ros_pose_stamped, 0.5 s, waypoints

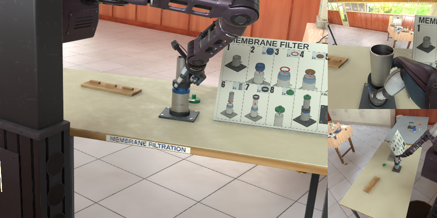R 472 -148 916, 5 58 -82, 100 -9 0, 54, tips 12 5 105, 20 71 106, 5 72 105, -8 34 51, -18 33 46. Base. Camera -882 -878 1342, 82 48 -32, 52 -85 5
pose: {position: {x: 0.4719, y: -0.1482, z: 0.9157}, orientation: {x: -0.703, y: -0.643, z: -0.225, w: 0.204}}
gripper: {position: 0.0536}
thumb: {thumb_x: 0.0117, thumb_y: 0.0053, thumb_z: 0.1048}
index: {index_x: 0.0201, index_y: 0.0714, index_z: 0.1057}
middle: {middle_x: 0.0052, middle_y: 0.0715, middle_z: 0.1055}
ring: {ring_x: -0.0081, ring_y: 0.0335, ring_z: 0.0507}
little: {little_x: -0.0177, little_y: 0.0333, little_z: 0.0458}
base: {forward: 0.0000, left: 0.0000, turn_left: 0.000}

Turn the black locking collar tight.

pose: {position: {x: 0.4694, y: -0.1475, z: 0.9157}, orientation: {x: -0.876, y: -0.377, z: -0.275, w: 0.121}}
gripper: {position: 0.0385}
thumb: {thumb_x: 0.0145, thumb_y: 0.0192, thumb_z: 0.1038}
index: {index_x: 0.0194, index_y: 0.0671, index_z: 0.1056}
middle: {middle_x: 0.0053, middle_y: 0.0643, middle_z: 0.1044}
ring: {ring_x: -0.0081, ring_y: 0.0340, ring_z: 0.0481}
little: {little_x: -0.0179, little_y: 0.0343, little_z: 0.0435}
